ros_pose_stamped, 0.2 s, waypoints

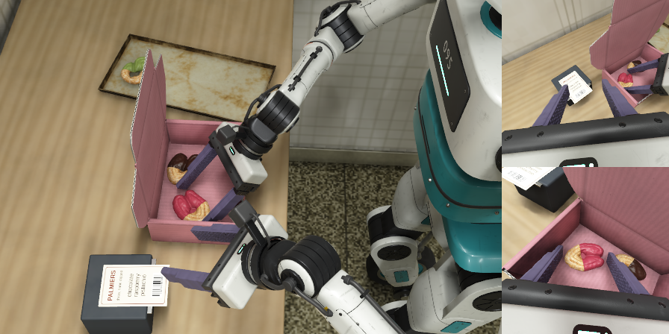R 547 21 23, 61 28 -74, 41 -91 0, 94. L 537 218 206, 65 -40 -64, -52 -85 0, 70. Base. Camera 443 661 1094, -1 -56 -83, -100 1 0
right_pose: {position: {x: 0.5466, y: 0.0210, z: 0.0231}, orientation: {x: -0.912, y: -0.197, z: -0.352, w: 0.075}}
right_gripper: {position: 0.0935}
left_pose: {position: {x: 0.5373, y: 0.2180, z: 0.2064}, orientation: {x: 0.873, y: -0.245, z: 0.407, w: 0.113}}
left_gripper: {position: 0.0700}
base: {forward: 0.0000, left: 0.0000, turn_left: 0.000}

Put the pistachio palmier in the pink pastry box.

right_pose: {position: {x: 0.5391, y: 0.0191, z: 0.0491}, orientation: {x: -0.912, y: -0.196, z: -0.353, w: 0.075}}
left_pose: {position: {x: 0.5371, y: 0.2181, z: 0.2063}, orientation: {x: 0.873, y: -0.245, z: 0.407, w: 0.113}}
base: {forward: -0.0001, left: 0.0000, turn_left: 0.000}
